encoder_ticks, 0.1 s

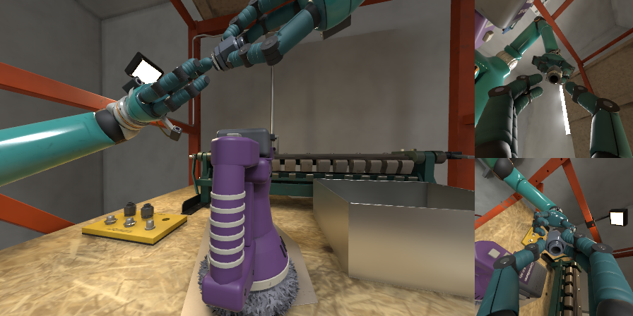R joints 80 67 -36 128 85 -42 50, 418 4 1248, 39 87 -30, 52 6 85, 21, tips 0 -19 145, 12 18 146, -12 19 146. L joints 60 40 -22 83 -22 76 -22, 442 61 1232, -39 -87 29, 73 -10 68, 35, tips 0 27 145, 12 -26 146, -12 -25 146. Torso joints 479. Base. Camera 198 1 1104, 100 1 -1, 1 -100 0
2953,2812,1634,3507,3013,1576,2616,21,0,-19,145,12,18,146,-12,19,146,2730,2506,1801,2988,1797,2915,1799,35,0,27,145,12,-26,146,-12,-25,146,479,0,0,2048

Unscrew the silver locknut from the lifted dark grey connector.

2945,2806,1643,3505,3014,1571,2748,6,0,6,133,12,-2,139,-12,-2,137,2720,2481,1835,2990,1763,2923,1686,35,0,27,145,12,-26,146,-12,-25,146,479,0,0,2048
